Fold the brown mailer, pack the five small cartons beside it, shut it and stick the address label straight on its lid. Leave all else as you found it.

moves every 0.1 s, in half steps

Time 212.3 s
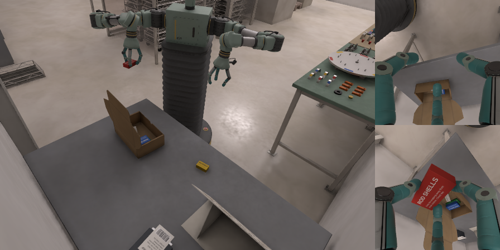C542 R424672574493598484584497446052t500461647i528516646m473516646e370629622 L550680540487599489583505445071t500544646i537478646m462478646e625628569

B542564420
B541562421
B539560424
B537558427
B535556431
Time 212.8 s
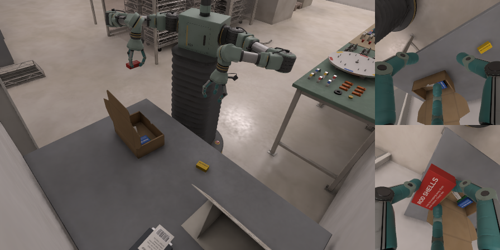C542 R429672572489598486566497425052t500461647i528516646m473516646e391629633 L541680505484599493565505425071t500544646i537478646m462478646e621628512

B534553434
B532550438
Ri498490497m502491498 B529546442
B526543446
B524539451
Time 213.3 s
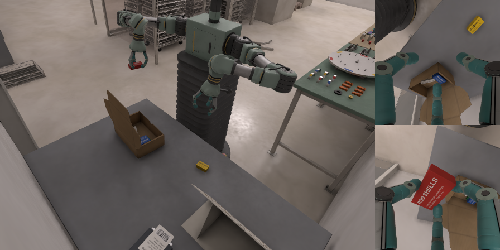C542 R432672569486598489549497413052t500461647i528516646m473516646e408629637 L528680480483599497548505413071t500544646i537478646m462478646e607628469

B521535457
B518530463
B516526468
B513521474
B510516480
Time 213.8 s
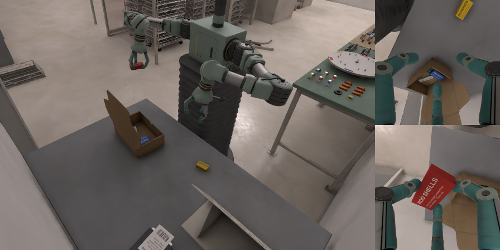C542 R434672567485598491539497408052t500461647i528516646m473516646e418629637 L518680468483599499538505407071t500544646i537478646m462478646e595628445

B506511486
B504507492
hold
hold
hold
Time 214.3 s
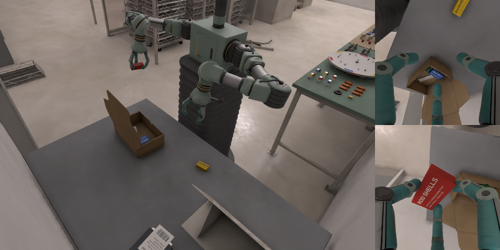C542 R434672567485598491537497407052t500461647i528516646m473516646e421629637 L517680466483599499536505407071t500544646i537478646m462478646e592628440

hold
hold
hold
hold
hold
hold
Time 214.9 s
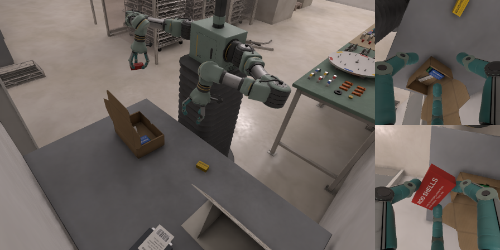C542 R434672567485598491537497407052t500461647i528516646m473516646e421629637 L517680466483599499536505407071t500544646i537478646m462478646e592628440

E507500
E528503
E560507
E595511
E623515
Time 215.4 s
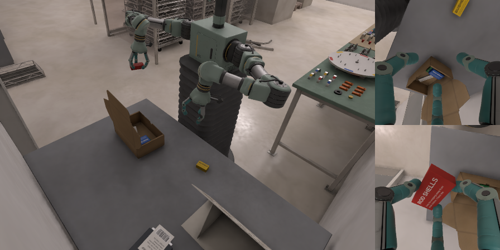C542 R434672567485598491537497407052t500461647i528516646m473516646e421629637 L516680466483599499536505407071t500544646i537478646m462478646e592628440

E636516
E632516
E611513
E577509
hold
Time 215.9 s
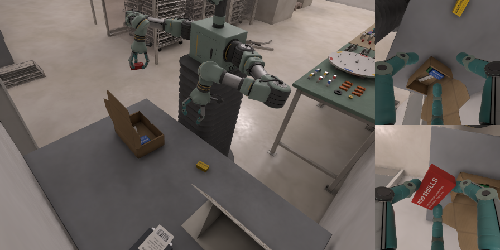C542 R434672567485598491537497407052t500461647i528516646m473516646e421629637 L517680466483599499536505407071t500544646i537478646m462478646e592628440

hold
hold
hold
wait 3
B504499500
B513498501
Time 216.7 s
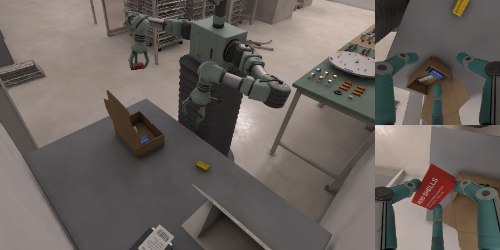C542 R434672567485598491537497407052t500461647i528516646m473516646e420629637 L517680466483599499536505407071t500544646i537478646m462478646e591628440

B522497501
B524496501
B516497500
hold
hold
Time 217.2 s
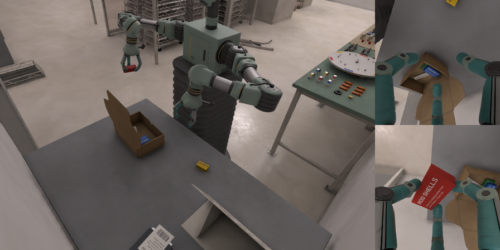C542 R424674561486599491537497407052t500461647i528516646m473516646e413629632 L507681460484599500536505407071t500544646i537478646m462478646e584628436

hold
hold
hold
hold
hold
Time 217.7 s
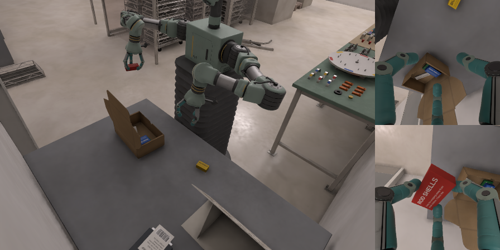C542 R427672562485598491537497407052t500461647i528516646m473516646e413629632 L510680462483599499536505407071t500544646i537478646m462478646e584628436

hold
hold
hold
hold
hold
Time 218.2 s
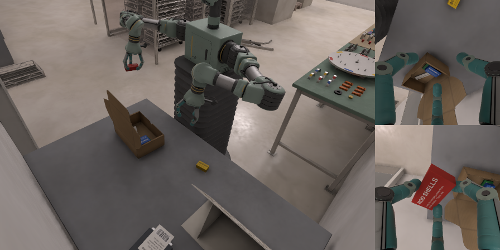C542 R427672563485598491537497407052t500461647i528516646m473516646e413629633 L510680462483599499536505407071t500544646i537478646m462478646e585628436

R500502494 L501502499500502500500
R504520465500496500500 L511520491499514499500
R510540432500490500500 L525542483497528494500
R514556402500486500500 L535560473496540493500
R517564391500484500500 L539566468496544493500
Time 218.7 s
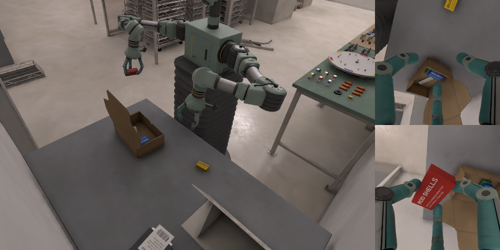C542 R427676556485598490540497408052t500461647i528516646m473516646e411632624 L511684460484599500528504404071t500544646i537478646m462478646e588630437

R515566387500484500500 L539568468496544493500
R515566389500484500500 L538568470496544493500
R514566391499484501500 L539568471497544492500
R514566391499484501500 L538568470496544493500
R514566391499486501500 L539566471496544493500
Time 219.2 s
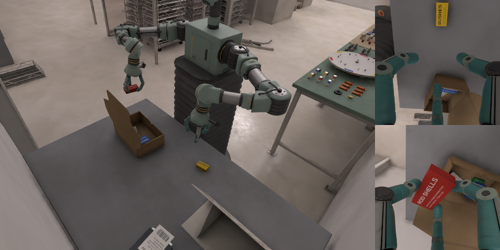C542 R430692531487599489551498414052t500461647i528516646m473516646e411641601 L520700453491600502493501400071t500544646i537478646m462478646e594634438

R513564389499486501500 L536566471496546493500
R513566389499484499500 L536566471496544493500
R513566389499484499500 L536568471497544492500
R513572395499484499500 L538568473496544493500
R511580405499484501500 L536570474496544493500
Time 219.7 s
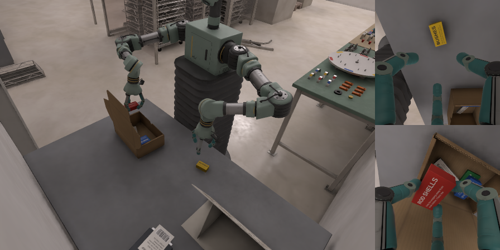C542 R433706507489599488560497420052t500461647i528516646m473516646e417649581 L527714446496600502463500407071t500544646i537478646m462478646e598638439

R509594428 L532576475496538493500
R508610452 L527580481497530494500e486518497
R504622476 L517560491497520497500
R503624491 L508532497
R500602500e524556495
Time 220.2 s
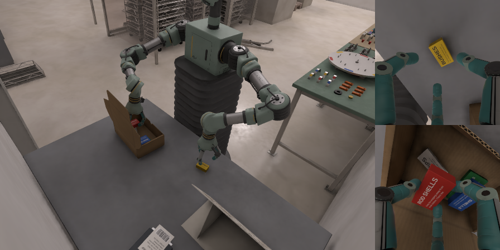C542 R434728496489599488563498423052t500461647i528516646m473516646e424663572 L532728442500600500444500417071t500544646i537478646m462478646e597641439

R500574503t500512497i497495499m503494499e515530496
R500540503t500504499i499498500m501498500e507508493
Rt500499500i501500500m499500500
Rt500498500i502500500m498501500
Rt500497500i503501500m497501500
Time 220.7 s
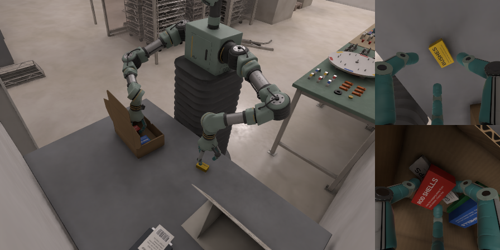C542 R434738496488598487563498423055t500459647i528517646m472517646e426667572 L533728442500600500444500417071t500544646i537478646m462478646e598641439

Rt500496500i505502500m496502500
Rt500491499i511506500m489505500
Rt500495500
Rt500499500
Rm496502500
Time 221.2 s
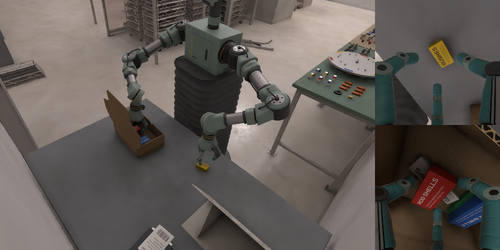C542 R434739496488598487563497423075t500452647i539523646m462522646e426667572 L532728442500600500444500417071t500544646i537478646m462478646e597641439

Ri501500501
Ri501500501
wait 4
R499496507 L499496504
hold
hold
L499496504
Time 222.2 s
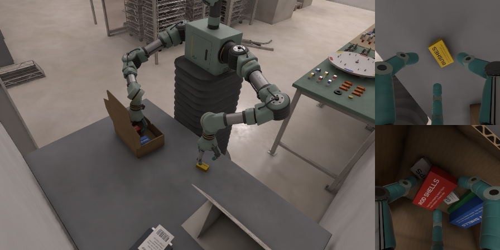C542 R434738497488598487563498423077t500453647i540523647m460523646e426667572 L532728442500600500444500417071t500544646i537478646m462478646e597641439

hold
hold
hold
R500482503 L499520504
R500462503 L497544503500502500500
R500422503 L497564503
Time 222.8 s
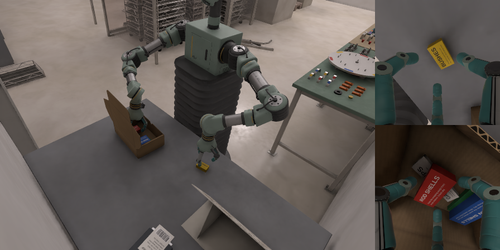C542 R434735497488598487563497423077t500453647i540523647m460523646e425666572 L532733443500600500444500417071t500544646i537478646m462478646e596642439

R500390506 L499568501
R498374525500504500500 L497558503
R497380552500508500500 L500544503t500496500i497502500m503502500
R493418591500518500500 L500526503t500488500i490506500m510506500
R489458620501524499500
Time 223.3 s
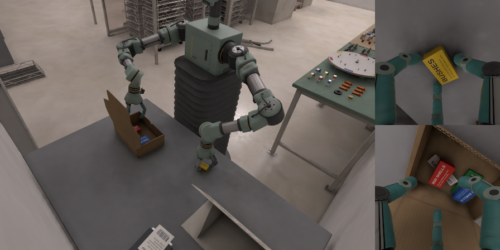C542 R433714505487598487559497419077t500453647i540523647m460523646e418653578 L532743442500600500443500418058t500536646i532481646m468481646e592648439

R485490639501530499500 Lt500489500i490506500m510506500
R484504646501532499500 Lt500489500i490506500m510506500
R482508647500532500500 Lt500499500i498501500m501501500
R485510647500532500500 Lt500496498i495504498m505504498
R485510647500530500500 Lt500491496i491507495m509507495
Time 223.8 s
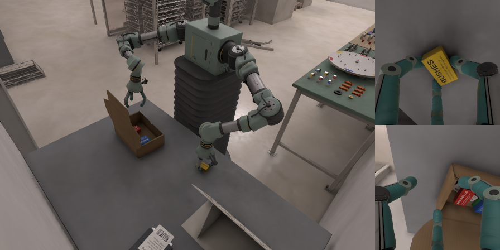C542 R429715535485598490540497408077t500453647i540523647m460523646e413653603 L531743442500600500444500417044t500531647i525485646m475484646e592648439

R485512647501530499500 Lt500489496i490508495m510508495
R485512647501530499500e511496638 Lt500487496i490509496m509508497
R485510639501530499500e516490633 L500496503t500486496i492510497m505507499
R489506601500522500500 Lt500487496i494510497m502506499
R495502557 Li497510497m501507498
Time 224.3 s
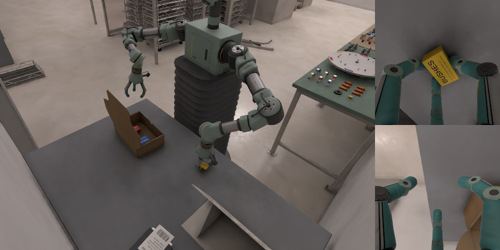C542 R426717561484598493521497402077t500453647i540523647m460523646e415653631 L532743443500600500444500417036t500531647i520486645m481486645e592648439

hold
Li497511497m501508498
hold
Li498511498m500508499
hold
L501494501
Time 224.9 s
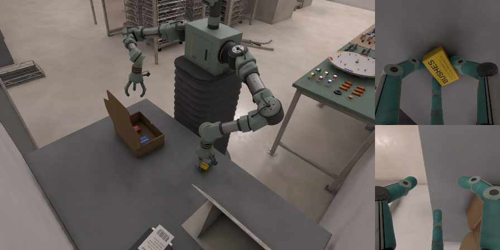C542 R426717562484598494520497402077t500453647i540523647m460523646e415653633 L531743442500600500443500417037t500531647i520486645m481487644e592648439

L501482501i499511497m499508499
R501498501 L499464501
L486436509500494500500
L468416516500488500500t500486495m498509499
L440422528500474500500
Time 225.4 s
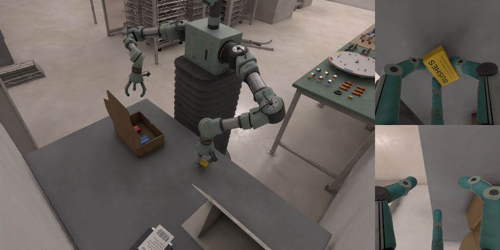C542 R426717562484598494520497402077t500453647i540523647m460523646e415653633 L530735443500600500446500416037t500532647i520487645m480487645e593645439

L414440539500464500500
L395462548501456499500e391504483
L385470550501452499500
L383474551501450499500
L385474553500450500500
